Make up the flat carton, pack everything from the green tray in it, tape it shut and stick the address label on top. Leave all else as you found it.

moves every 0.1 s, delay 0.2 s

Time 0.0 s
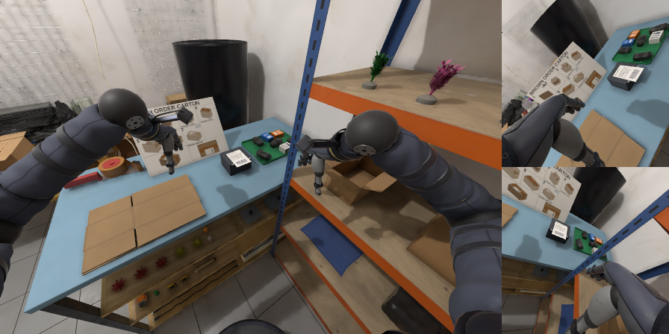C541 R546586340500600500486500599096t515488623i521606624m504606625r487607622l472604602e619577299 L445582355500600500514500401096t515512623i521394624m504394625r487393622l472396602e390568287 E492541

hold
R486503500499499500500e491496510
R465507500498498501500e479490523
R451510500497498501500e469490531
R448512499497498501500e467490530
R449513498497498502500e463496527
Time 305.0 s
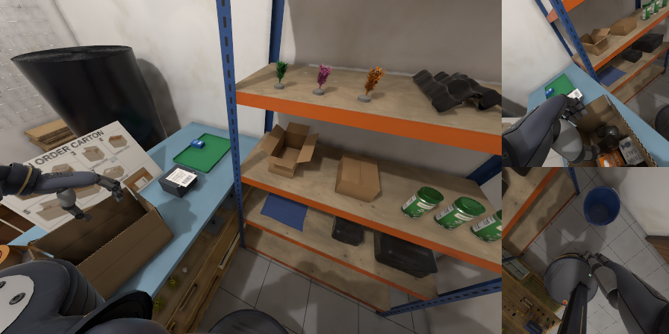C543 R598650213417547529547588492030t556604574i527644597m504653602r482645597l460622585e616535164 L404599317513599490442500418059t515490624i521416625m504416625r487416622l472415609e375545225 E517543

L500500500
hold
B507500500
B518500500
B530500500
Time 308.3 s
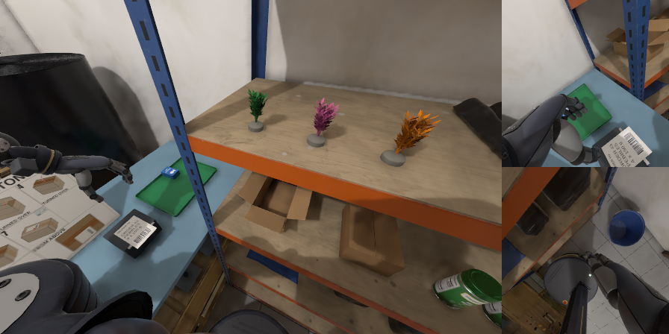C543 R598650213417547529547588492030t556604574i527644597m504653602r482645597l460622585e616535164 L403598332514598490446500416066t515494624i521412625m504413625r487412622l472410609e371545240 E517543

L497502551501496501500
L496502551501496501500
L496502551501496500500
L497502550500496500500
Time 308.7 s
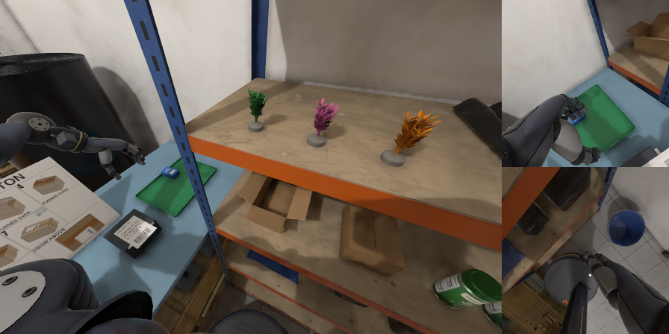C543 R598650213417547529547588492030t556604574i527644597m504653602r482645597l460622585e616535164 L402599358515598491451500413067t515494624i521412625m504412625r487412622l473410609e370550261 E517543

L497504549500495501500
L497509547501495501500
L497515543501496501500
L497522539501496501500
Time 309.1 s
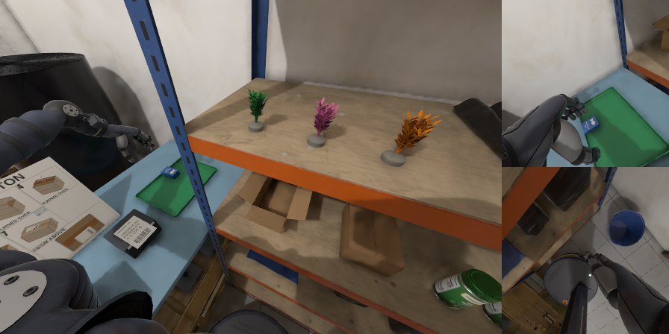C543 R598650213417547529547588492030t556604574i527644597m504653602r482645597l460622585e616535164 L400601380516598492457499410067t515494624i521412625m504412625r487412622l473410609e374556282 E517543

L497530535501496501500
L497537531501496501500
L497540528501497501500e522515529
L497533522501498501500e520511523
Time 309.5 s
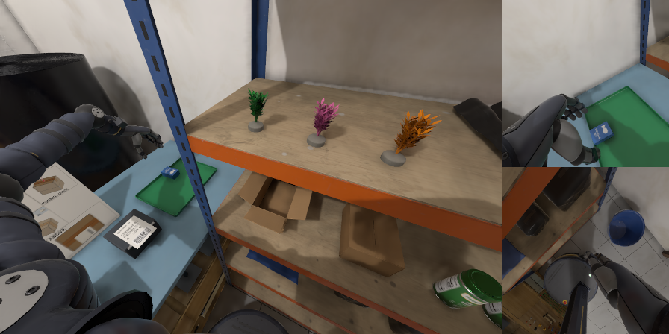C543 R598650213417547529547588492030t556604574i527644597m504653602r482645597l460622585e616535164 L399612396516598493462500407067t515494624i521412625m504412625r487412622l473410609e383563298 E517543

L498522515501498500500
L499512507
hold
hold
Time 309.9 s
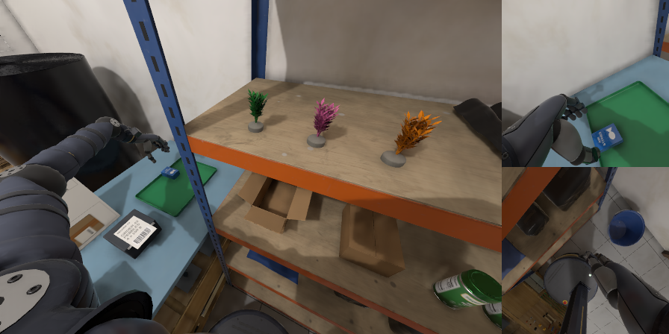C543 R598650213417547529547588492030t556604574i527644597m504653602r482645597l460622585e616535164 L399626405517598494466500406067t515494624i521412625m504412625r487412622l473410609e392569308 E517543

hold
L499500500
hold
L501504500
L503511499
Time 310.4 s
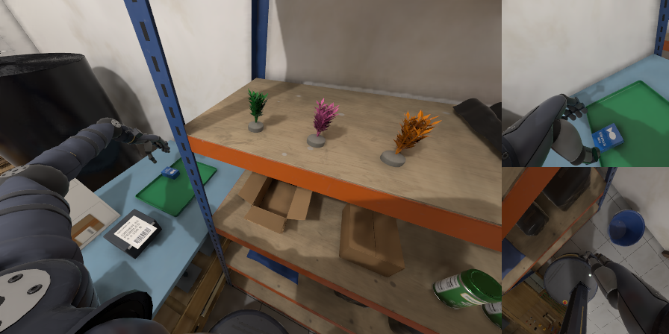C543 R598650213417547529547588492030t556604574i527644597m504653602r482645597l460622585e616535164 L398626405516599494466500406067t515494624i521412625m504412625r487412622l473410609e392569309 E517543

L505520498500501500500
L507528497
L508532497500501500500
L508533497500502500500
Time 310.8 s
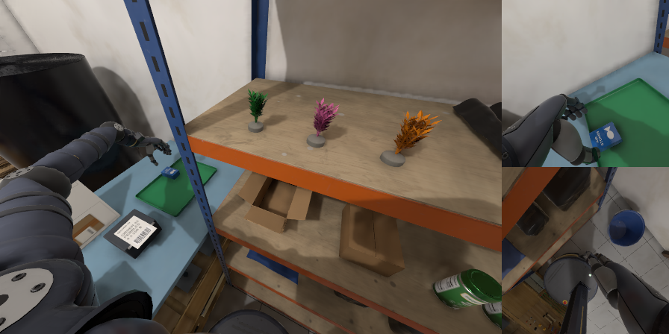C543 R598650213417547529547588492030t556604574i527644597m504653602r482645597l460622585e616535164 L399631405516599494465500406067t515494624i521412625m504412625r487412622l473410609e393571309 E517543

L506530498
L504525499
L501519499
L500514500
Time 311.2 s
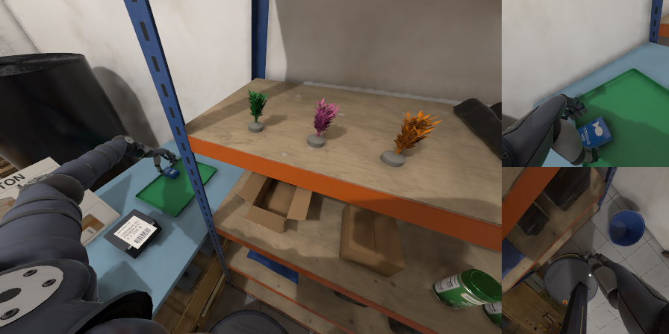C543 R598650213417547529547588492030t556604574i527644597m504653602r482645597l460622585e616535164 L402643403516598494463500407067t515494624i521412625m504412625r487412622l473410609e396578310 E517543

L499509500
hold
L500500500
hold
